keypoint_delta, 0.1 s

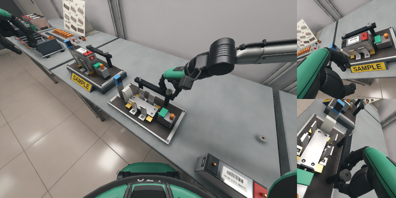R 87 316 285, 1 100 2, -69 0 72, 36, tips 15 22 124, 24 73 126, 6 72 125, -10 40 66, -21 39 59. L -436 161 359, 0 100 0, -17 0 -98, 36, tips 15 -21 124, 24 -72 125, 7 -72 126, -10 -40 66, -22 -39 59. Base. Head 0 45. Camera 435, 0 79 61, 100 0 0

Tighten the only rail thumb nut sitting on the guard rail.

R504500502499501515487500484t500501500i500500500m500499500r500500500l499500500 L500500500499500496500501505t500500500i500500500m500499500r500500500l501500499 B500500500
